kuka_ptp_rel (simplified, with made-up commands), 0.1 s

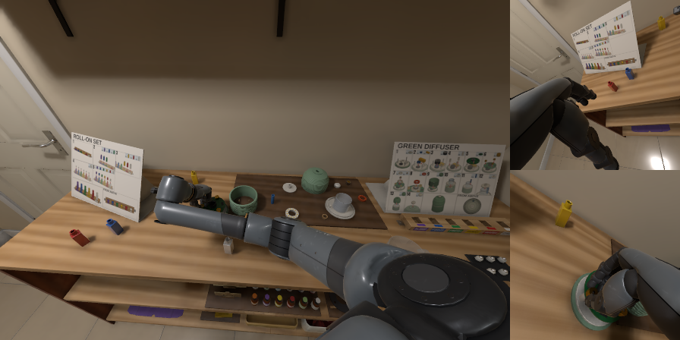R joints 48 9 -49 72 6 -101 95, 643 -40 61, -1 0 -100, 70 -72 -1, 9, tips 17 35 124, 25 61 125, 6 59 124, -14 42 56. L joints -6 57 37 135 67 -99 20, 426 428 292, 0 1 -100, -100 0 0, 96, tips 17 13 122, 29 -106 123, 6 -107 125, -18 -107 121. Torso joints 704. Base. Head -25 38. Camera 127 -37 612, 71 -33 -62, -43 -90 0

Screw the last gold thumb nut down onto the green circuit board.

R: PTP_REL {A1 -0.03, A2 0.04, A3 0.01, A4 0.07, A5 0.00, A6 -0.01, A7 -0.01}
R: GRIP(7.3)
R: SET_thumb({thumb_x -2.8, thumb_y -7.6, thumb_z 2.1})
R: SET_index({index_x 0.0, index_y 4.5, index_z 1.5})
R: SET_middle({middle_x 0.0, middle_y 3.4, middle_z 0.6})
L: PTP_REL {A1 0.01, A2 0.01, A3 0.00, A4 0.05, A5 0.00, A6 -0.02, A7 0.04}
